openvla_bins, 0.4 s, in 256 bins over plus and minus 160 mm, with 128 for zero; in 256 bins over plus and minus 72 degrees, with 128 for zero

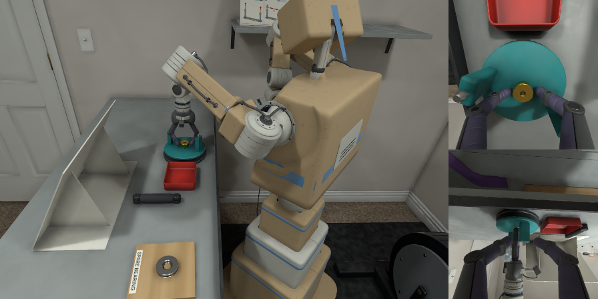R 2 -72 1093, -79 54 29, 6 54 -84, 35, tips 0 -26 146, 0 26 147. L -164 -30 1134, -4 84 54, -100 1 -9, 42, tips 0 30 146, 0 -29 146. Base. Camera 653, 4 -84 -54

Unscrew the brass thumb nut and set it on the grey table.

128 128 128 128 128 128 72 128 128 128 128 128 128 128 128 129 124 203 176 86 128 128 128 128 128 128 128 128 128
